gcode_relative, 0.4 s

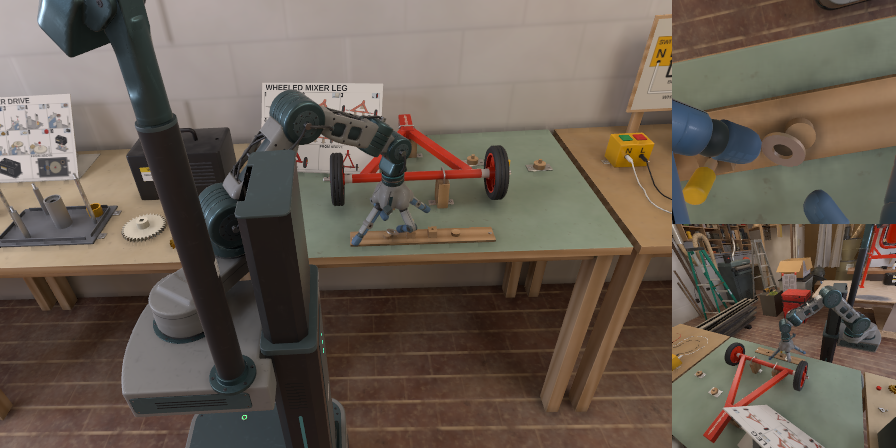R -423 -348 27, 0 0 -100, 52 -85 0, 46, tips 0 -33 128, 124 0 138, 0 32 127, -124 0 138. Base. Camera -296 752 875, 2 -80 -60, -100 2 -6

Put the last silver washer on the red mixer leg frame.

G91 G1 X-0.5 Y-0.3 Z-22.3 A0.0 B0.0 C0.0 S46.5
